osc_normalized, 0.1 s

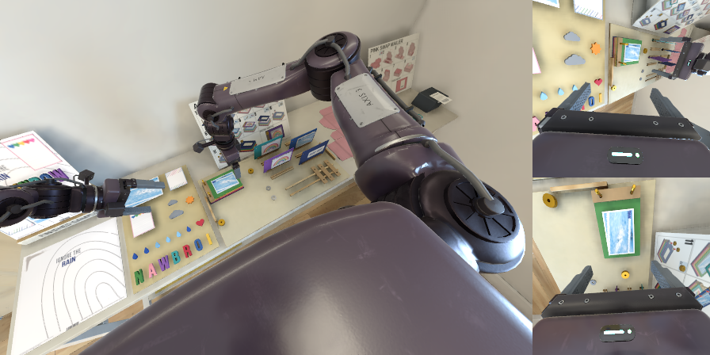R 538 -129 131, 1 0 -100, 100 0 1, 107. L 499 145 196, -1 -71 -71, -1 -71 71, 110. Base. Head -31 58. Camera 117 -35 699, 45 -27 -85, -51 -86 0

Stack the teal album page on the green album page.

[0.011, -0.168, 0.020, 0.000, 0.000, 0.000, -0.31, 0.000, 0.000, 0.000, 0.000, 0.000, 0.000, -0.99, 0.000, 0.000, 0.000, 0.000, 0.000]
